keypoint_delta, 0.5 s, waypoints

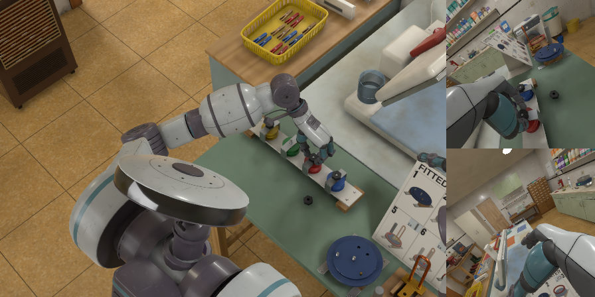R 429 1162 802, -27 47 84, 96 2 29, 119, tips 21 -14 152, 30 130 154, 6 130 155. L 176 1656 1143, 1 100 1, -84 1 54, 17, tips 23 -38 153, 34 -78 154, 7 -73 153. Camera 2547, -5 81 58, 100 6 0

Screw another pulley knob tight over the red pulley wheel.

R500500498499499501499499501t500500500 L500499499511500492487500508t495471489i497517494m501509496
